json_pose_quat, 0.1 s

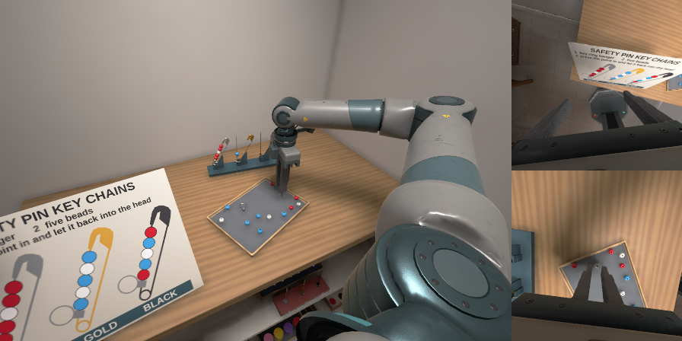R 464 -581 874, 0 0 -100, -85 52 0, 21. L 514 94 1172, 0 0 -100, 0 -100 0, 128. Base. Head -48 37. Camera 113 -67 1402, 54 -59 -60, -74 -67 0
{"right": {"position": [0.464, -0.581, 0.874], "rotation": [0.001, 0.490, -0.872, 0.001], "gripper": 0.021}, "left": {"position": [0.514, 0.094, 1.172], "rotation": [0.001, -1.000, -0.001, 0.001], "gripper": 0.128}, "base": [0.000, 0.000, 0.000], "head": [-0.831, 0.643]}

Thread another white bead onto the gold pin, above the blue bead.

{"right": {"position": [0.463, -0.581, 0.860], "rotation": [0.000, 0.490, -0.872, 0.000]}, "left": {"rotation": [0.000, -1.000, -0.001, 0.001]}, "base": [0.000, 0.000, -0.001]}
